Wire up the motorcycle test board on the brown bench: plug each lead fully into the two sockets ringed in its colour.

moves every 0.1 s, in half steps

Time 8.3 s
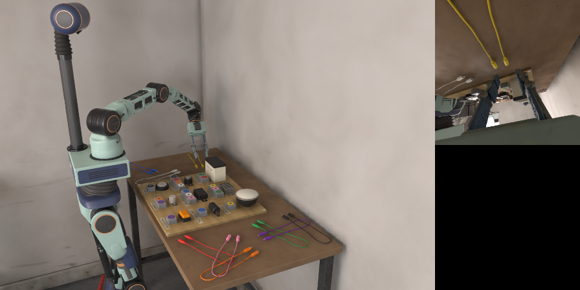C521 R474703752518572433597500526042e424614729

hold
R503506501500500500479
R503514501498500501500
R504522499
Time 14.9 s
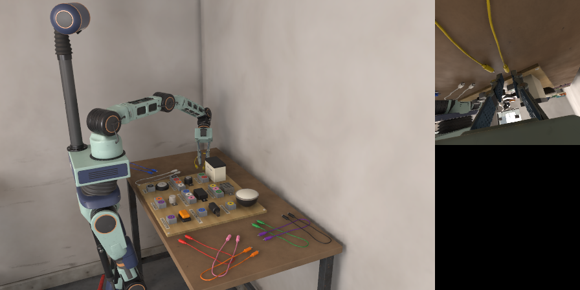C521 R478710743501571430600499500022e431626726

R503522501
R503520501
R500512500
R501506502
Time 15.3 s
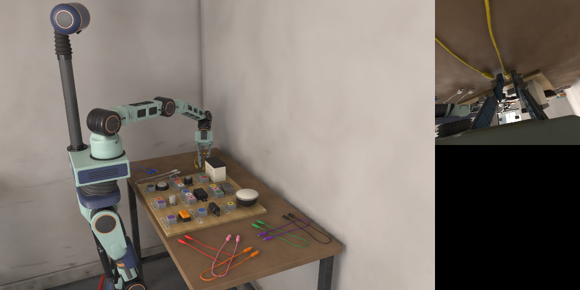C521 R478714743501571430600499500022e431631726

hold
R500502500
hold
R500502500501500502490
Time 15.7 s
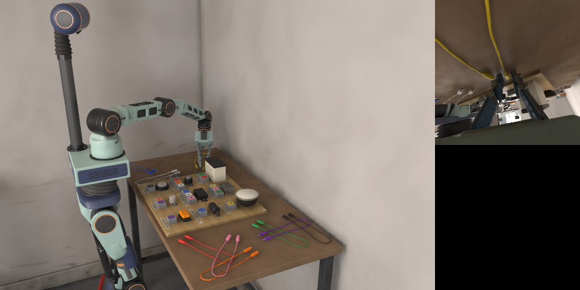C521 R478714744501571430600499500022e431631726

R500502500501500502490
R500502500500502500478
hold
hold
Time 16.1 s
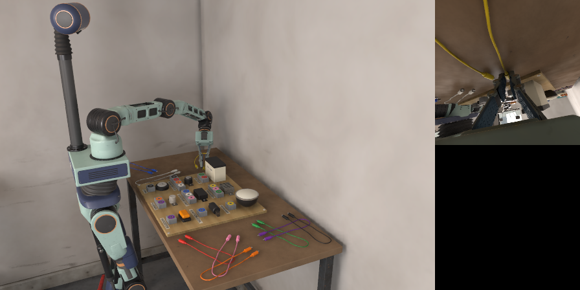C521 R478714744500571430600500500011e431632725

hold
hold
hold
R500488500
R499472498503498501500
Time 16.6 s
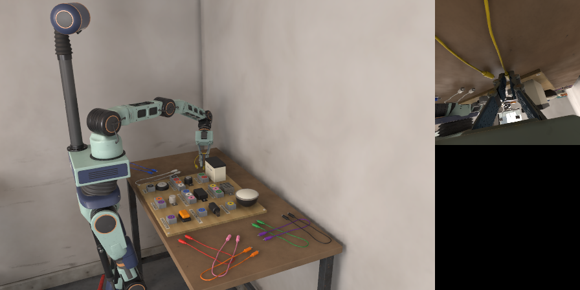C521 R478712744500572430600500500010e431631726

R502450495511498500500
R503434490520498501500
R504420477529498502500
R506414461532498500500
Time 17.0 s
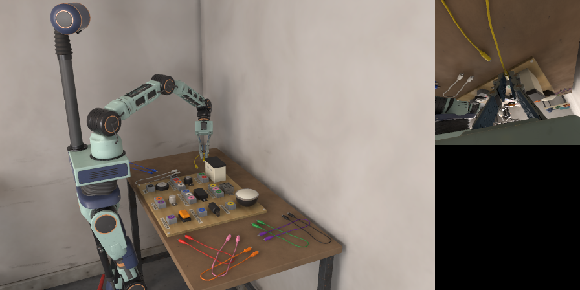C521 R479698740502582443600500502010e433602721

R508414443535498501500
R509422430534496504500
R513438424534496504500
R513456424534498504500
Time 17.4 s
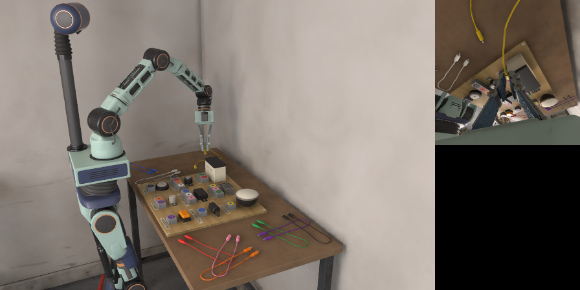C521 R482682725502594467600500505010e431569699

R513476424534498504500
R512490427533496502500
R514498426533496502500
R515500423536498503500
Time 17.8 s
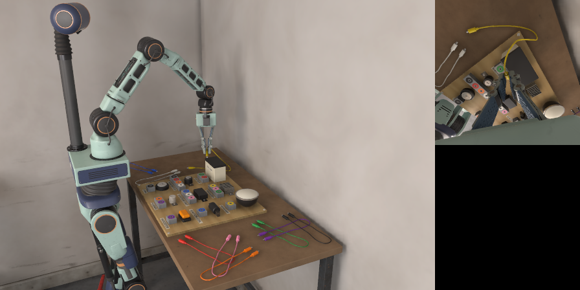C521 R485680708501600492600499508010e429556677

R515502423536498503500
R514502426534496504500
R515502428534496504500
R516504425534496506500
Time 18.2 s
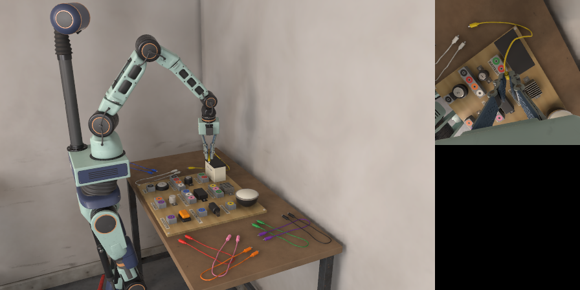C521 R488681692499598518600500510010e430552656

R515504423536496505500
R515504423536496505500
R514510432536496503500
R513522439536496503500
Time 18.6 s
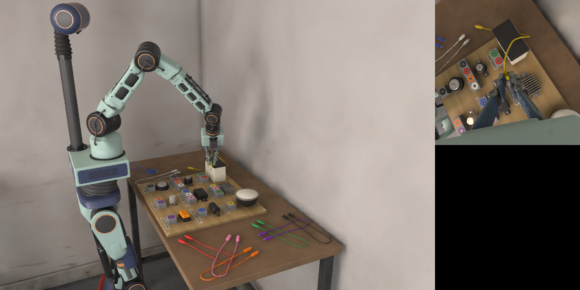C521 R491683677495590543599500513010e434557632

R511538451534496506500
R507554463534496506500
R505558479532496505500
R502552489529498504500
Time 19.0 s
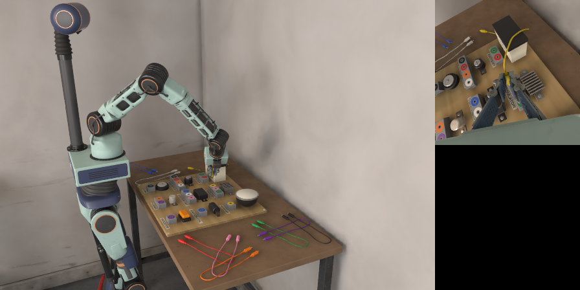C521 R492694669489576564599500516010e441574612

R500538496520500503500
R499524498511500500500
R500512500
R500506500500500500500
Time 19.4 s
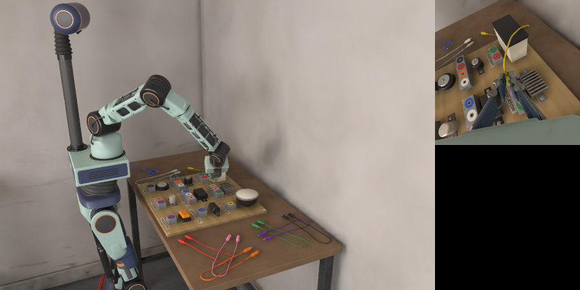C521 R492699669489571570599500516010e443584605

hold
hold
R501502497
R500508496499498498500
R500510496
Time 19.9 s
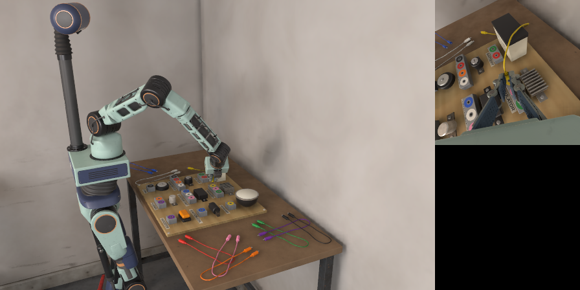C521 R492699669488571569599499517010e444585605

R501510497
R500512500
R498514501
R500516500
